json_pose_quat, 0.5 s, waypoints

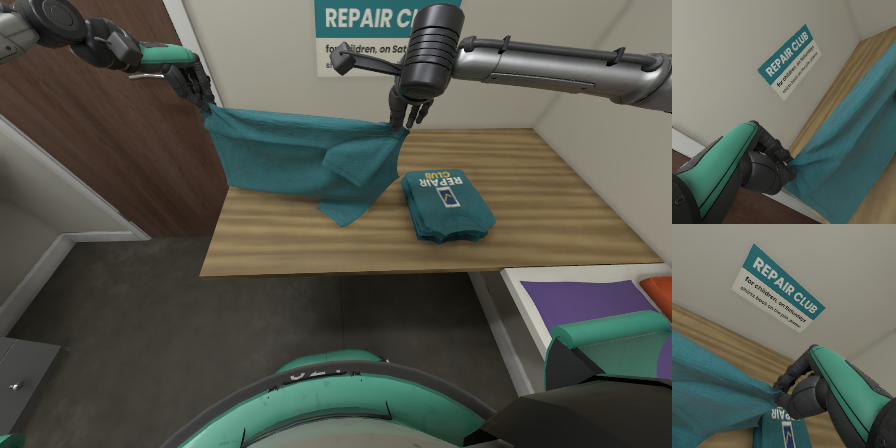R 525 -200 285, 25 -11 -96, 88 -38 27, 0, tips 12 35 125, 22 48 125, 7 52 127, -12 47 122, -28 49 110. L 656 191 285, 21 -17 -96, -75 61 -27, 0, tips 17 -35 125, 22 -51 126, 4 -50 126, -13 -47 121, -27 -49 110. Base. Head -9 49. Camera 112 -11 531, 58 -10 -81, -15 -99 1
{"right": {"position": [0.525, -0.200, 0.285], "rotation": [0.116, 0.828, 0.543, 0.076], "gripper": 0.000, "thumb": [0.012, 0.035, 0.125], "index": [0.022, 0.048, 0.125], "middle": [0.007, 0.052, 0.127], "ring": [-0.012, 0.047, 0.122], "little": [-0.028, 0.049, 0.110]}, "left": {"position": [0.656, 0.191, 0.285], "rotation": [0.057, -0.425, 0.895, -0.122], "gripper": 0.000, "thumb": [0.017, -0.035, 0.125], "index": [0.022, -0.051, 0.126], "middle": [0.004, -0.050, 0.126], "ring": [-0.013, -0.047, 0.121], "little": [-0.027, -0.049, 0.110]}, "base": [0.000, 0.000, 0.000], "head": [-0.150, 0.861]}

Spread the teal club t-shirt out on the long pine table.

{"right": {"position": [0.565, -0.214, 0.251], "rotation": [0.129, 0.826, 0.541, 0.089], "thumb": [0.018, 0.068, 0.110], "index": [0.019, 0.032, 0.117], "middle": [0.005, 0.040, 0.121], "little": [-0.027, 0.049, 0.110]}, "left": {"position": [0.698, 0.178, 0.252], "rotation": [0.069, -0.427, 0.891, -0.141], "thumb": [0.019, -0.067, 0.111], "index": [0.019, -0.031, 0.116], "middle": [0.004, -0.042, 0.121], "ring": [-0.012, -0.047, 0.122]}}
